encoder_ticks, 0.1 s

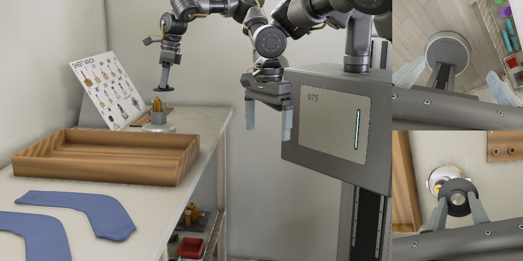R joints 30 138 -28 110 -73 34 -48, 236 -650 192, 16 -13 -98, -60 -80 0, 37. L joints 143 -3 -95 113 -56 45 -143, 314 -43 169, 0 0 -100, 0 -100 0, 110. Torso joints 565. Base. Camera 1045 721 468, -55 -79 -27, -82 57 -2
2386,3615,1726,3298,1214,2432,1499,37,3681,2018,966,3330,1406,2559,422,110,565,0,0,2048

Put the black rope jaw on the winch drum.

2337,3596,1789,3312,1228,2426,1568,27,3681,2017,968,3331,1406,2560,424,110,565,0,0,2048
